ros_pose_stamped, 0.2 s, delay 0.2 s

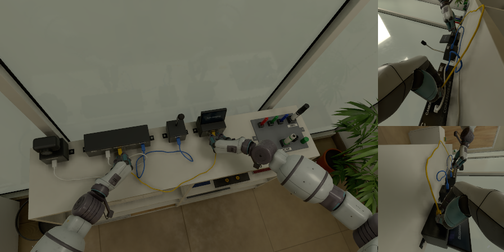R 679 -77 51, 75 26 -60, -32 95 2, 0, tips 23 44 153, 24 71 155, 9 56 79. L 547 328 46, 79 14 -60, -48 74 -47, 0, tips 19 -45 153, 27 -62 153, 8 -56 78. Camera 234 162 1054, 43 -10 -90, 3 -99 13
right_pose: {position: {x: 0.6787, y: -0.0765, z: 0.0506}, orientation: {x: -0.138, y: 0.885, z: 0.080, w: 0.438}}
right_gripper: {position: 0.0000}
right_thumb: {thumb_x: 0.0229, thumb_y: 0.0436, thumb_z: 0.1526}
right_index: {index_x: 0.0243, index_y: 0.0715, index_z: 0.1551}
right_middle: {middle_x: 0.0087, middle_y: 0.0556, middle_z: 0.0786}
left_pose: {position: {x: 0.5472, y: 0.3278, z: 0.0463}, orientation: {x: -0.347, y: 0.824, z: -0.100, w: 0.438}}
left_gripper: {position: 0.0000}
left_thumb: {thumb_x: 0.0190, thumb_y: -0.0447, thumb_z: 0.1529}
left_index: {index_x: 0.0268, index_y: -0.0616, index_z: 0.1531}
left_middle: {middle_x: 0.0084, middle_y: -0.0562, middle_z: 0.0784}

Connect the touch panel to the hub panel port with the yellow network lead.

right_pose: {position: {x: 0.6791, y: -0.0764, z: 0.0497}, orientation: {x: -0.138, y: 0.885, z: 0.080, w: 0.438}}
right_thumb: {thumb_x: 0.0258, thumb_y: 0.0767, thumb_z: 0.1386}
right_index: {index_x: 0.0313, index_y: 0.0365, index_z: 0.1381}
right_middle: {middle_x: 0.0087, middle_y: 0.0559, middle_z: 0.0788}
left_pose: {position: {x: 0.5497, y: 0.3291, z: 0.0432}, orientation: {x: -0.351, y: 0.822, z: -0.098, w: 0.438}}
left_thumb: {thumb_x: 0.0256, thumb_y: -0.0797, thumb_z: 0.1382}
left_index: {index_x: 0.0317, index_y: -0.0345, index_z: 0.1375}
left_middle: {middle_x: 0.0084, middle_y: -0.0562, middle_z: 0.0783}
